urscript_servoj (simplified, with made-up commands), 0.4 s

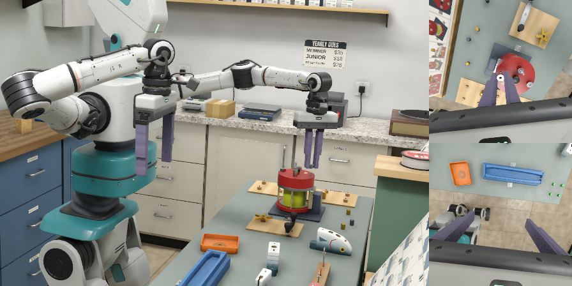R joints -23 109 54 118 121 -106 45, 320 -340 271, 0 0 -100, 0 -100 0, 128. L joints 106 29 -104 59 -75 92 149, 594 248 164, 0 0 -100, -86 -51 0, 16. Torso joints 369. Base. Camera 877 -1585 654, -31 92 -23, 94 33 5
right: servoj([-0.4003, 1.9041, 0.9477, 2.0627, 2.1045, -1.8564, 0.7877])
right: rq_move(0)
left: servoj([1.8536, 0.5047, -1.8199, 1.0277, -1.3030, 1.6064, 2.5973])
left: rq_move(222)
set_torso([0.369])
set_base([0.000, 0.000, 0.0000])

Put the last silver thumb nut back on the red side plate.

left: servoj([1.8250, 0.5149, -1.8263, 1.0502, -1.3166, 1.5701, 2.6063])
left: rq_move(240)
set_base([0.000, 0.000, 0.0001])
